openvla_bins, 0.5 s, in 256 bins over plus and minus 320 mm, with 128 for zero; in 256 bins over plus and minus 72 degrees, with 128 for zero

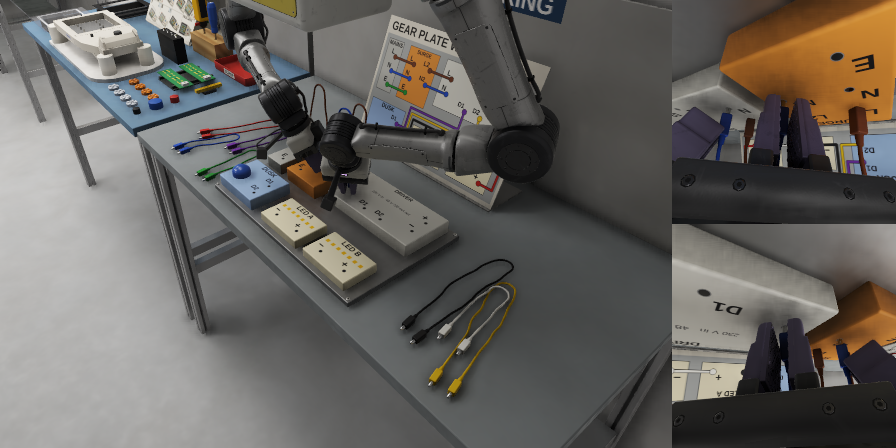R 28 -87 1147, 10 43 90, -98 -10 16, 11. L -36 -140 1209, 48 70 54, 2 -62 79, 11. Base. Camera 714, -1 -79 -62

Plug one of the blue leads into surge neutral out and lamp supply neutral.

128 132 131 128 128 128 0 128 132 131 128 127 127 0 128 128 128
